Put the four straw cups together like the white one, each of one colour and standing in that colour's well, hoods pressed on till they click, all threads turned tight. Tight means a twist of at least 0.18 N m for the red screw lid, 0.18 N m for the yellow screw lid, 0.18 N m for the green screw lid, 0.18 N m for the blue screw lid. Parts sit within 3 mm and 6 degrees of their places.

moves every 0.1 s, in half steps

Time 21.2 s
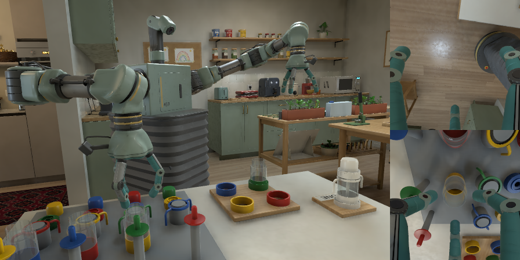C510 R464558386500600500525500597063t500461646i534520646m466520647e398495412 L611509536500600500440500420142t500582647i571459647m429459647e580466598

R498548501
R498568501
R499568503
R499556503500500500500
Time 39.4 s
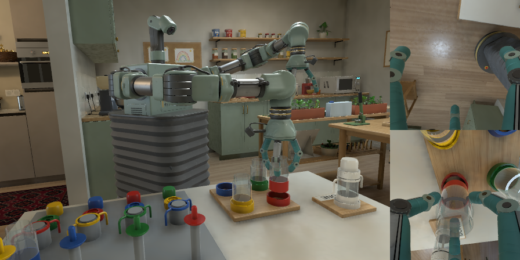C510 R560563434500600500543500590051t500466646i529516646m471516646e489500428 L611509536500600500440500420142t500582647i571459647m429459647e580466598

hold
hold
R496496500
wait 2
R496502500
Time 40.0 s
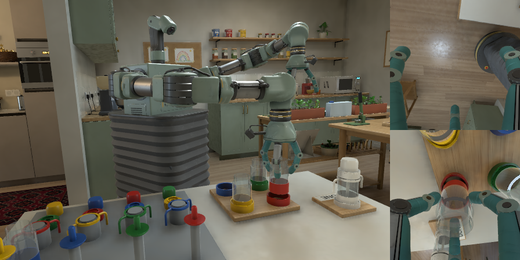C510 R560564434500600500543500590051t500466646i529516646m471516646e489501428 L611509537500600500440500420142t500582647i571459647m429459647e580466598

R496506500
R496510500
R497510499
R497510499
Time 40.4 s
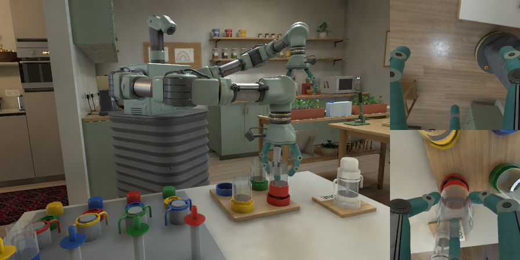C510 R560566434500600500543500590051t500466646i529516646m471516646e489502428 L611509537500600500440500420142t500582647i571459647m429459647e580466598

R497510499
R496510500
R496510500
R496496500
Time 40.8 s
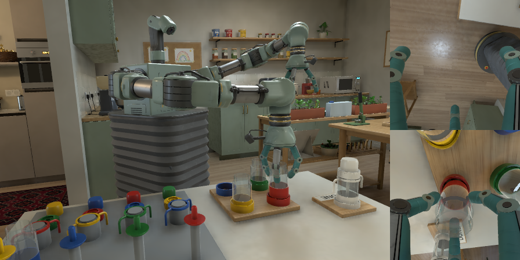C510 R560567434500600500543500590050t500466646i529515645m471515645e489504428 L611509537500600500440500420142t500582647i571459647m429459647e580466598

hold
Rt500510497i490495497m508495498
hold
hold
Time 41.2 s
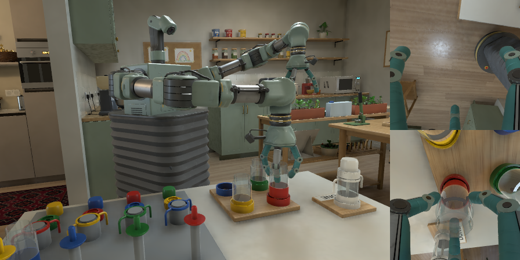C510 R560567434500600500543500590051t500466646i529516646m471516646e489503428 L611509536500600500440500420142t500582647i571459647m429459647e580467598

hold
R497492499
R497486499i491493497
R498480501
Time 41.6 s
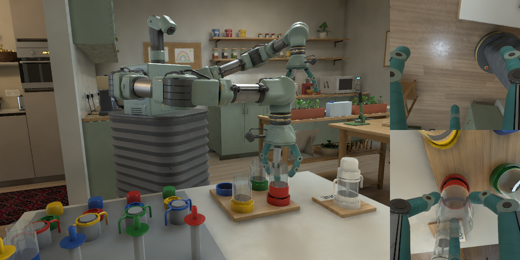C510 R560566434500600500543500590051t500466646i529516646m471516646e489503428 L611509536500600500440500420142t500582647i571459647m429459647e580466598

R497480502
R497484502
hold
hold
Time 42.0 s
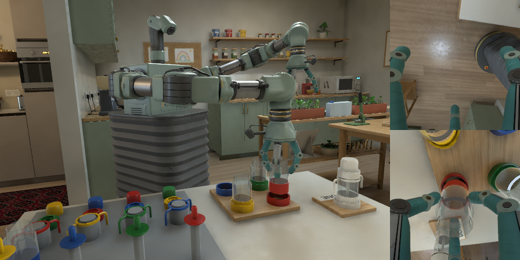C510 R560564434500600500543500590051t500466646i529515646m471516646e489501428 L611509537500600500440500420142t500582647i571459647m429459647e580466598

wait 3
R495498499
hold
R494500497
hold
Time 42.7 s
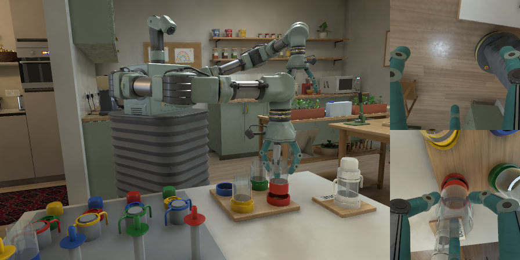C510 R560564434500600500543500590051t500466646i529515646m471516646e489501428 L611509536500600500440500420142t500582647i571459647m429459647e580466598

R496498500
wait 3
R497500499
R497502499
R496506500
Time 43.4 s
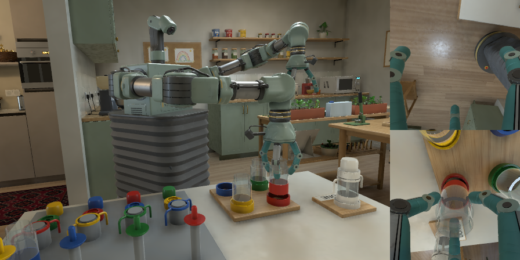C510 R560564434500600500543500590051t500466646i529515646m471516646e489502428 L611509537500600500440500420142t500582647i571459647m429459647e580466598

R496506500
R496508500
R497508499
R497510499
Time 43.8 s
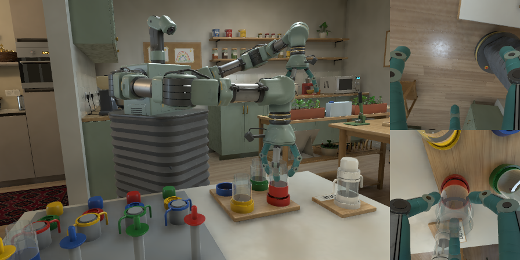C510 R560566434500600500543500590051t500466646i529515646m471516646e489503428 L611509536500600500440500420142t500582647i571459647m429459647e580466598

R497510499
R496510500
R496508500
R496510500
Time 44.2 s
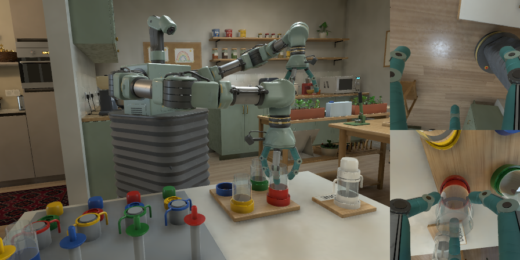C510 R560569434500600500543500590051t500466646i529515646m471516646e489504428 L611509536500600500440500420142t500582647i571459647m429459647e580466598

R497510499
R498510501i492493498m509494497
R498508501
R496510500
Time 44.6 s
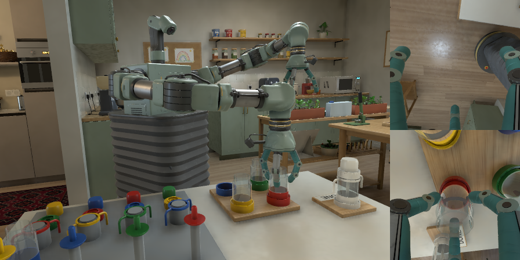C510 R560571434500600500543500590051t500466646i530515646m471516646e489505428 L611509536500600500440500420142t500582647i571459647m429459647e580466598

R496510500
R496510500
R497506499
R497504499
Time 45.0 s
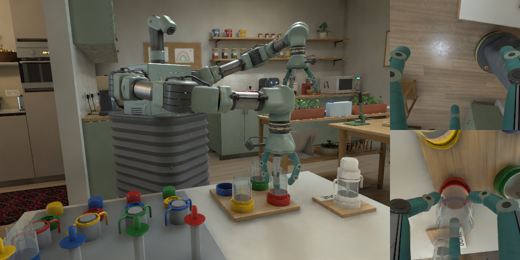C510 R560572434500600500543500590051t500466646i530515646m471516646e489507428 L611509537500600500440500420142t500582647i571459647m429459647e580466598

R496498500
hold
hold
R497498499
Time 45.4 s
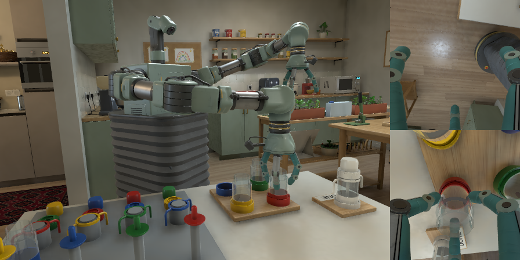C510 R560572434500600500543500590051t500466646i530515646m471516646e489507428 L611509536500600500440500420142t500582647i571459647m429459647e580466598

hold
Ri490494497m509493497
Rt500507498i493495498m507495498
Rt500502499i498498499m502498499
Rt500499500i501500500m499500500
Rt500498500i502501500m498501500
Rt500497500i503501500m497502500
Rt500497500i503501500
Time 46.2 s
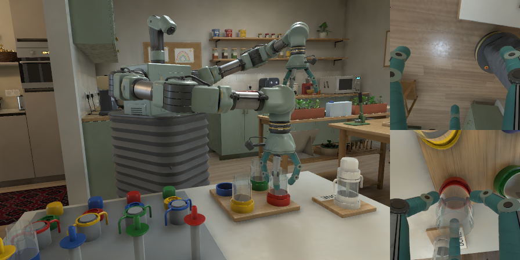C510 R560572434500600500543500590056t500464646i532517646m469517646e489507428 L611509536500600500440500420142t500582647i571459647m429459647e580466598

Ri503502500m498502500
Ri502502500m498502500
Rt500499500i501502500
Rt500499501
R496492500t500499501m499501501
R496476500i500501500
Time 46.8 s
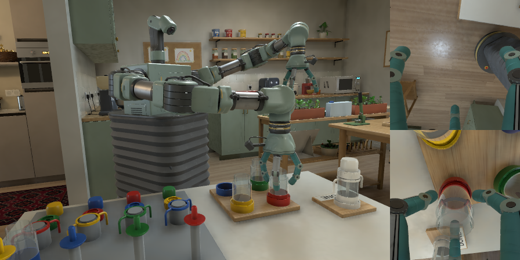C510 R560572434500600500543500590062t500461646i534519646m466519646e489506428 L611509537500600500440500420142t500582647i571459647m429459647e580466598

R496458500
R495442499
R489436497
R467442487500502500500
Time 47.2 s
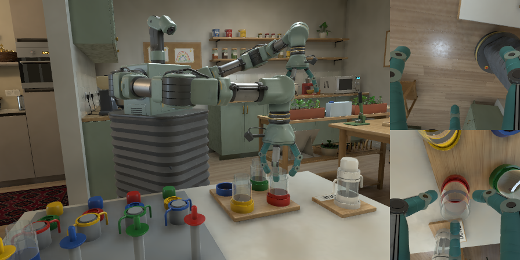C510 R559564434500600500543500590064t500460647i534520646m465520647e488501427 L611509537500600500440500420142t500582647i571459647m429459647e580466598

R440452477500506500500
R408462461500512500500
R388470454500518500500
R375476448500520500500
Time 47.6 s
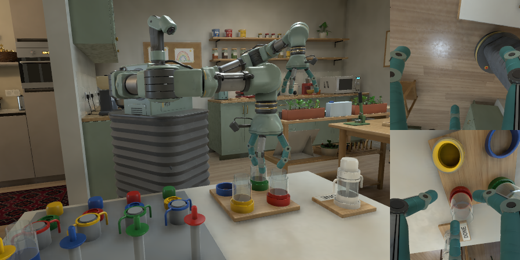C510 R546557428500600500548500588064t500460647i534520646m465520647e476497418 L611509536500600500440500420142t500582647i571459647m429459647e580466598

R373480449500522500500
R372484447501520502500
R373486449501522502500
R372490447501520502500
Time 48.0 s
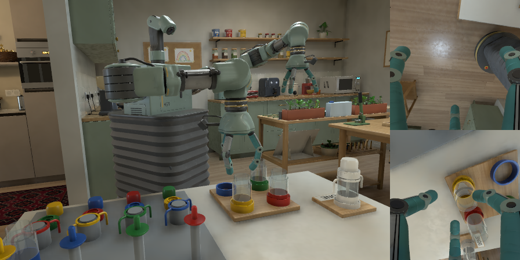C510 R524554419500600500559500581064t500460647i534520646m465520647e454496409 L611509536500600500440500420142t500582647i571459647m429459647e580467598

R372492447501522502500
R372494447501520502500
R372494447500522500500
R373494449500522500500
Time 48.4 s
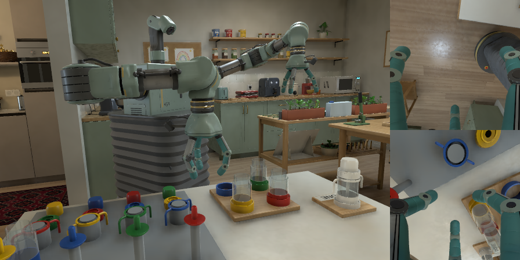C510 R501553409500600500569500572064t500460647i534520646m465520647e431496406 L611509536500600500440500420142t500582647i571459647m429459647e580467598

R373494449500522500500
R373496449501520502500
R373498449500520500500
R372498447500522500500
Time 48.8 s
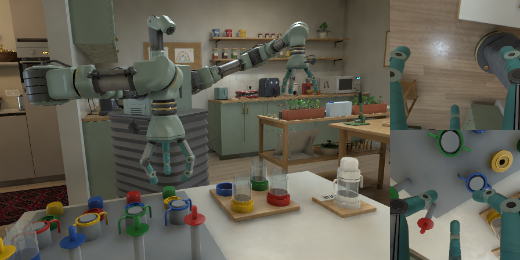C510 R482553401500600500577500564064t500460647i534520646m465520647e408496409 L611509536500600500440500420142t500582647i571459647m429459647e580467598

R373498449500522500500
R373500449501522502500
R373502449499520503500
R373502449498520501500
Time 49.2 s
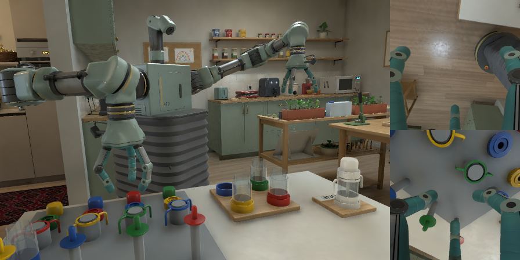C510 R456553391500600501586499551064t500460647i534520646m465520647e390496415 L610509536500600500440500420142t500582647i571459647m429459647e580467598

R373502449498522501500
R373504449500522500500
R373506449500522500500
R376508450500520500500
